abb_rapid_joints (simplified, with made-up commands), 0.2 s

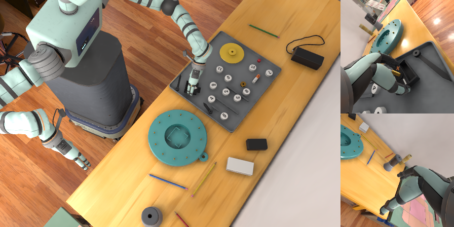R joints 126 141 -95 131 -121 88 -169, 361 -481 262, 1 0 -100, 94 -34 1, 81, tips 13 -10 103, 18 89 104, 3 90 105. L joints 71 36 -50 72 109 -75 -23, 597 57 22, 0 0 -100, -15 99 0, 57, tips 13 -4 104, 20 -74 105, 6 -74 105. Torso joints 157. Base. Camera 741 -574 1198, -15 36 -92, 92 39 1
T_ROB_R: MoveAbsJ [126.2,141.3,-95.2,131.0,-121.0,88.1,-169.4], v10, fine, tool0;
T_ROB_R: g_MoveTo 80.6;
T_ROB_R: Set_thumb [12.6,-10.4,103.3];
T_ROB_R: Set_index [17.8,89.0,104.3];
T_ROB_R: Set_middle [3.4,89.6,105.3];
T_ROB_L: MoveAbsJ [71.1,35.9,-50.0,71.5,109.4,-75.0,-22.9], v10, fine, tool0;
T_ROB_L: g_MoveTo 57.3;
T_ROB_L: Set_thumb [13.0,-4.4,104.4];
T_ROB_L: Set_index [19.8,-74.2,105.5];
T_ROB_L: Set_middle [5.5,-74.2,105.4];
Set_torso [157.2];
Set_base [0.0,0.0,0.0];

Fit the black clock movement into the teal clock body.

T_ROB_L: g_MoveTo 41.2;
T_ROB_L: Set_thumb [15.0,-40.5,97.4];
T_ROB_L: Set_index [18.7,-57.5,104.5];
T_ROB_L: Set_middle [4.6,-57.4,101.8];
